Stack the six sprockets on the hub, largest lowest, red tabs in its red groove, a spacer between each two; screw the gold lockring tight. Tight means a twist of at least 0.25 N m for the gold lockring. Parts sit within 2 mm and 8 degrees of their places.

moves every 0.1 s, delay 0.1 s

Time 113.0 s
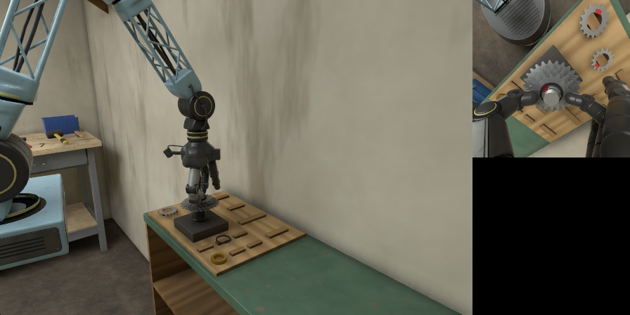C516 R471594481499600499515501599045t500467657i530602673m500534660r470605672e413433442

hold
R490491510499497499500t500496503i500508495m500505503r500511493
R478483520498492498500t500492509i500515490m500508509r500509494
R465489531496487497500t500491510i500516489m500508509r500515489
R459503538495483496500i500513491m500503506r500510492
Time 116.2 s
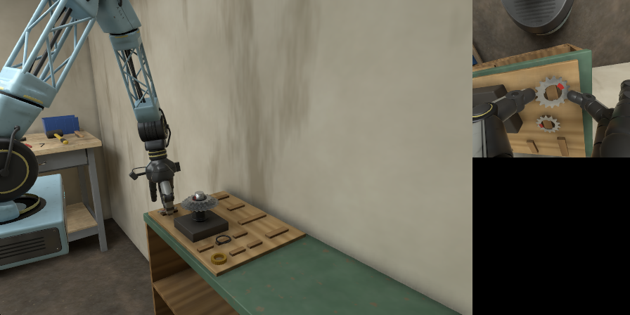C516 R439616510512599490464514592057t500459665i530623658m500539668r470621660e414443471

Rt500503500i500492506r500494505
Rt500503499i500492506m500494499r500496503
Ri500492506
Ri500492505m500494498r500498501
Ri500492505r500499501
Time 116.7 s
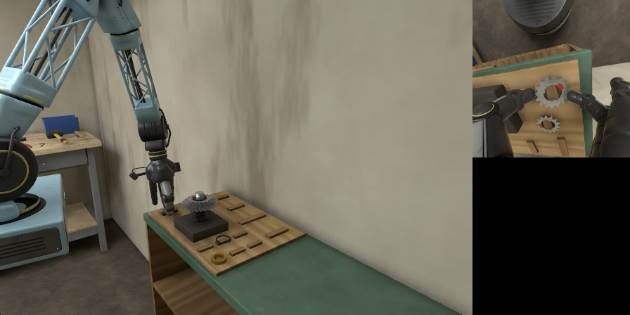C516 R439616510512599490464514592056t500459666i530611668m500539667r470612667e414443471

R500500499r500497502
R500498499i500494503m500494499r500496502
R500495499r500498501
R500492500t500503499i500496502r500498501
R500489500r500496502
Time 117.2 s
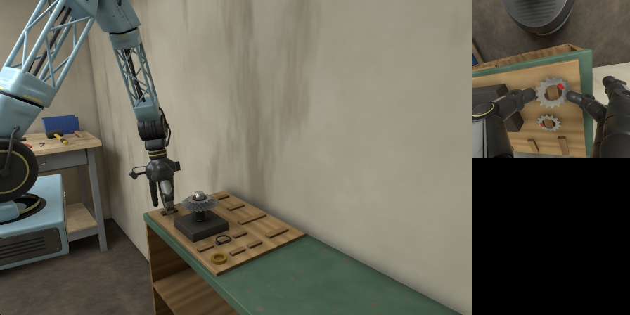C516 R439615509513599490464514592054t500460665i530601673m500537667r470608670e413442470

R500488500t500503499
R500492499t500502499m500498499r500496502
Rt500498498i500524483m500504498r500520485
Rt500498500i500524484m500503500r500520486
Rt500497500i500520486m500504500r500517487
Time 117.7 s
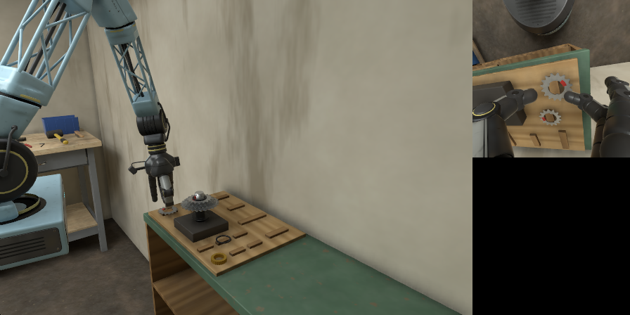C516 R439611509513599490464514592049t500463663i530612666m500535665r470614665e412440466

Rt500498500m500503501
R500499500t500495505m500505505
R500498500r500505496
R500497500t500497504r500505496
R500497500
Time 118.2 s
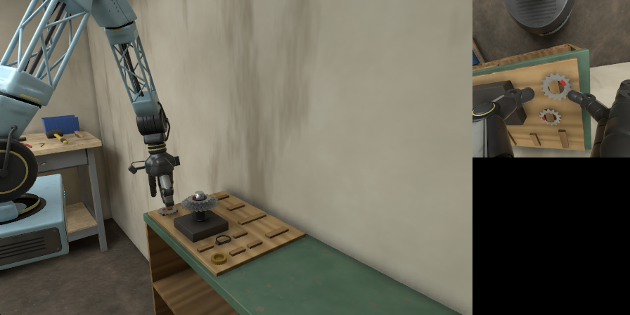C516 R439611509513599490464514592061t500457667i530624658m500541670r470622660e412440466

R500497500r500502498
R500497500
R500497500
hold
hold
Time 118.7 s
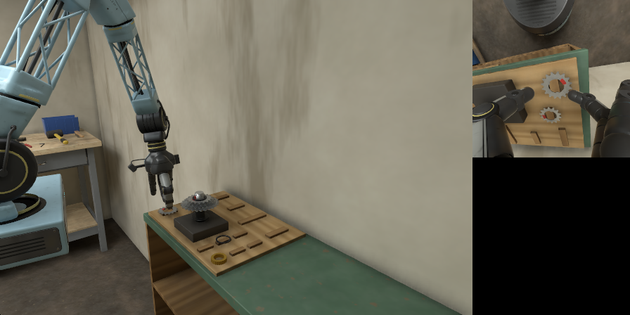C516 R439609509513599490464514592062t500457668i530624658m500541670r470625657e411439465

R500505501500501501500
R500510503501502501500
R500512503
R500511501
R500509499
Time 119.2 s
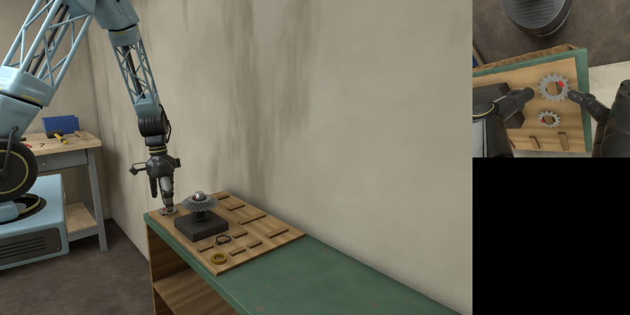C516 R439613510511599490466513593061t500457668i530624658m500541670r470625657e413441467

R500507499
R500504500
R500503500
hold
R500502499500500500500m500501501
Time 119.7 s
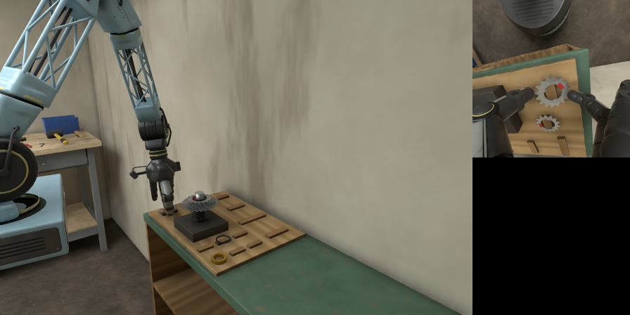C516 R439616510511599491466513593060t500457668i530624658m500540669r470625657e414443470

hold
Rm500502501
hold
R500501499m500502502
Rt500502497m500499498
R500502499t500504495m500499499
R501504499t500503499i500499501m500496499r500497502
Rt500503500i500495504m500494499r500493506
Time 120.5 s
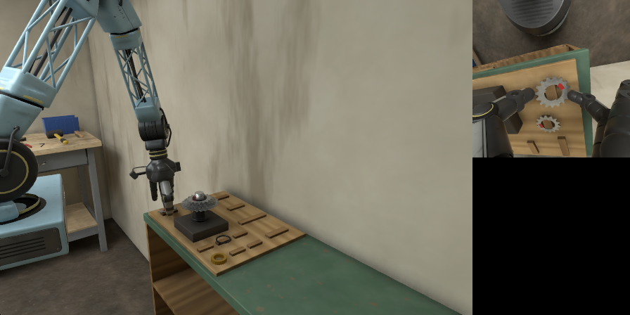C516 R439616510511599491466512593058t500459666i530624658m500540668r470625657e414443470

Ri500492507m500494499r500493506
Ri500492507r500492506
Rt500503499i500492506m500494499r500492506
Rr500492506
Rr500492505
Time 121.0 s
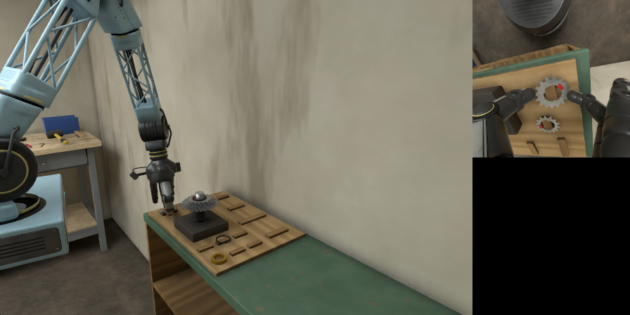C516 R439616510511599491465512593057t500459666i530614666m500539667r470614665e414443470

Rr500492505
R500500499
R500498499i500504497r500494503
R500496499
R500492500
